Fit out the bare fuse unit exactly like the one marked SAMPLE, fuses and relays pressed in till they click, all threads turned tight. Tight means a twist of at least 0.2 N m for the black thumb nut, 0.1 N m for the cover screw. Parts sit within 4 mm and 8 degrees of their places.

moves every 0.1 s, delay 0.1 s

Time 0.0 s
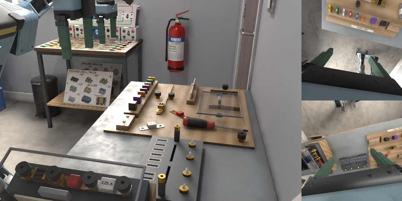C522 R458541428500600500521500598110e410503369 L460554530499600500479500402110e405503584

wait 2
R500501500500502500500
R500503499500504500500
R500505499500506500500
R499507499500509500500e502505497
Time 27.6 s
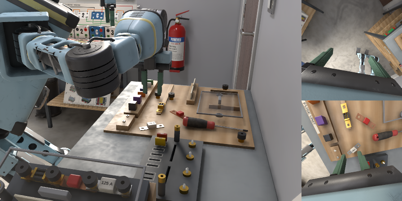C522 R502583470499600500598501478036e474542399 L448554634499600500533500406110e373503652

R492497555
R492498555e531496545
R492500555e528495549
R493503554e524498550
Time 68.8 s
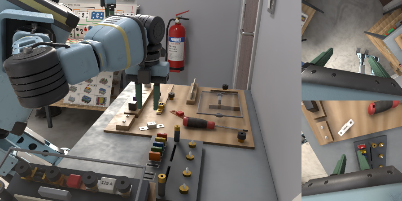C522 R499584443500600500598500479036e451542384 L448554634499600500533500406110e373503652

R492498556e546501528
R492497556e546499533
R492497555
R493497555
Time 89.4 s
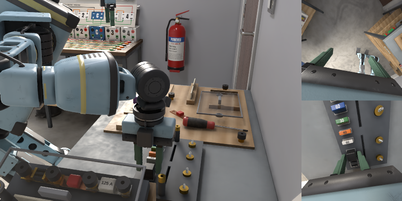C522 R501601395499600500598501479035e426542377 L448554634499600500533500406110e373503652

R498461516e503502500
R498472531e510504501
R498487545
R498497552
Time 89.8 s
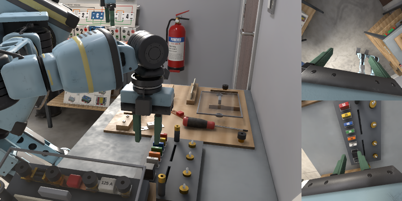C522 R500588405500600500598500479035e427543377 L448554634499600500533500406110e373503652

R497501553
R497503552
R497504552
R497504552
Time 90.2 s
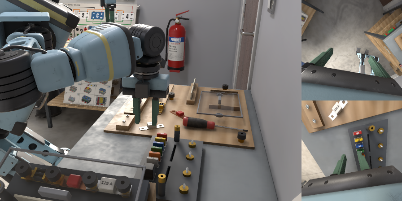C522 R498588427499600500598501479035e437542379 L448554634499600500533500406110e373503652

R496504552
R496503552
R495504552
R494504552e543501523
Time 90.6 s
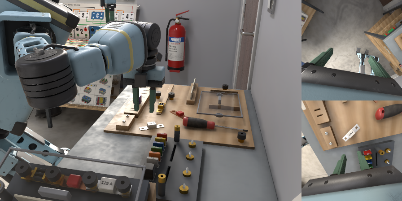C522 R496589450499600500598501479035e453543384 L448554634499600500533500406110e373503652

R494503552e542500526
R493502552e542501530
R492504551e541500535
R492504551500499500500
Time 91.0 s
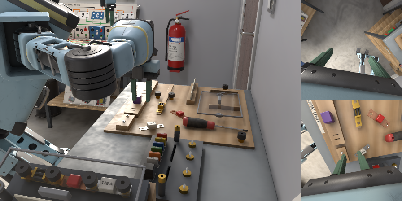C522 R493591473499600500598501479035e471544396 L448554634499600500533500406110e373503652

R492503550
R493503546
R494502539
R495501530
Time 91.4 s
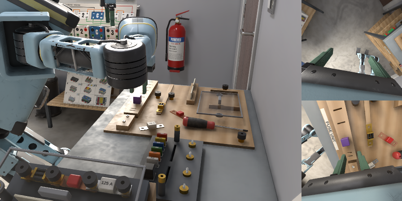C522 R489592493499600499598501479035e487544415 L448554635499600500533500406110e373503652

R496501521
R498501510
hold
R500500500
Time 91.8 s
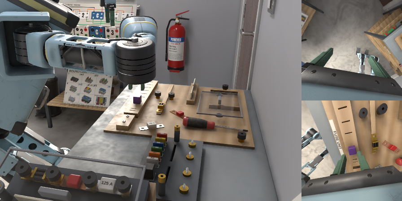C522 R488593501499600499598501479035e493545424 L448554635499600500533500406110e373503652

hold
hold
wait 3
R501510500500501499503
R501519500e499506497
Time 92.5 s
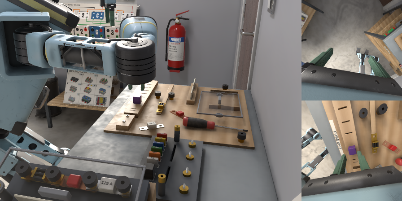C522 R488593501499600500598501480035e493545424 L448554634499600500533500406110e373503652

R501523499e499507498
R501520500
R500516500
R500510500
